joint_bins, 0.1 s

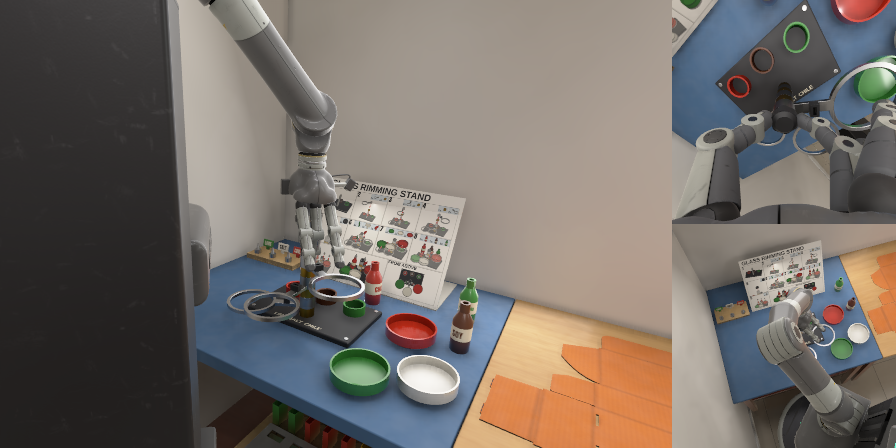R joints 4 36 -49 123 33 46 80, 370 -312 183, 0 0 -100, -100 -8 -1, 28, tips 0 -26 176, 30 117 164, 0 25 177, -30 115 166. Torso joints 883. Base. Camera -484 -128 499, 92 -26 -29, -26 -96 5

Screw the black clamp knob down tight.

125 130 125 128 131 130 138 22 128 128 128 128 126 129 128 128 128 128 127 129 128 128 128 128
